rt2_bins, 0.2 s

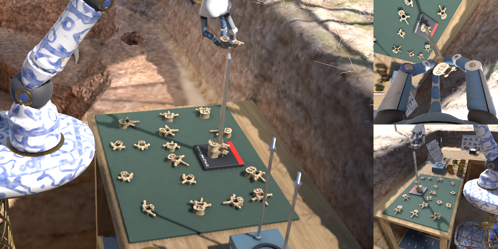R 610 46 428, 27 0 -96, 96 1 27, 29, tips 0 -11 146, 25 14 146, -25 14 146. Base. Camera 47 -1475 1110, 25 82 -52, 96 -26 6

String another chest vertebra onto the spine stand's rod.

0 127 128 119 128 129 127 229 128 128 128 128 128 128 128 128 128 128 128 128
